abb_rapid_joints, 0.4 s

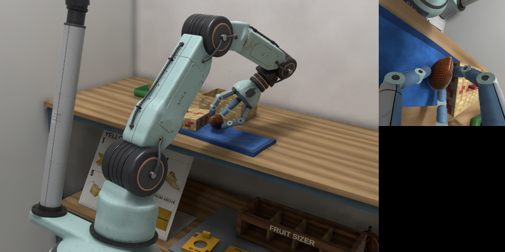R joints 11 21 81 25 108 -100, 398 25 51, -57 48 -67, 21 87 45, 43, tips 0 -30 146, 25 14 146, -25 14 146. Torso joints 57. Base. Camera -813 -689 536, 78 53 -34, 57 -82 4
MoveAbsJ [10.6,20.9,81.4,24.7,107.6,-100.0], vmax, fine, tool0;
g_MoveTo 42.5;
Set_thumb [0.0,-30.3,146.3];
Set_index [25.1,14.1,145.8];
Set_middle [-24.8,14.3,145.5];
Set_torso [56.7];
Set_base [0.0,0.0,0.0];

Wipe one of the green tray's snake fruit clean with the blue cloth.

MoveAbsJ [12.0,21.2,82.6,24.3,106.0,-102.3], vmax, fine, tool0;
g_MoveTo 27.8;
Set_thumb [0.0,-19.9,142.8];
Set_index [15.1,7.1,141.8];
Set_middle [-15.8,6.3,141.5];
Set_base [0.1,0.1,0.0];
